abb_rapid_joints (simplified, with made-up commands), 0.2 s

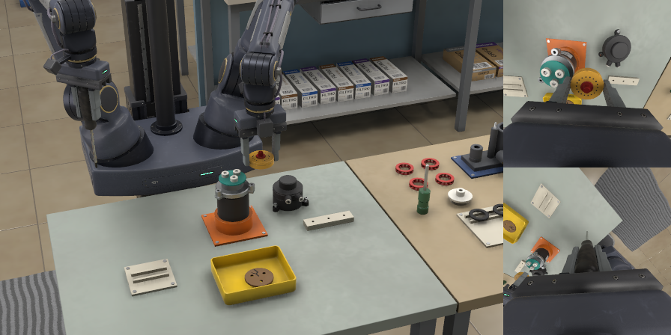R joints 46 -8 55 97 -13 90 -128, 338 -233 326, 0 0 -100, -67 -74 0, 29. L joints -12 19 9 105 -24 66 32, 407 137 179, 0 0 -100, 1 100 0, 59. Torso joints 531. Base. Camera 1968 -352 1146, -82 24 -52, 30 95 -2
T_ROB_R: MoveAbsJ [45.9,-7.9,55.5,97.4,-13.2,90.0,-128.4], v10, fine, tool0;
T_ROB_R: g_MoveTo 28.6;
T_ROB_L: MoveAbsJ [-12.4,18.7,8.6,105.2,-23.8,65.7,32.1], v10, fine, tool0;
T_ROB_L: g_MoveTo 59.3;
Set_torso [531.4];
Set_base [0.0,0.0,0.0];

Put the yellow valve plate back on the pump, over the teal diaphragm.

T_ROB_R: MoveAbsJ [45.9,-8.0,55.4,97.4,-13.1,90.1,-128.5], v10, fine, tool0;
T_ROB_R: g_MoveTo 18.6;
T_ROB_L: MoveAbsJ [-17.6,23.1,10.1,103.1,-23.9,65.6,39.0], v300, fine, tool0;
T_ROB_L: g_MoveTo 53.4;
Set_base [-0.1,0.0,0.0];
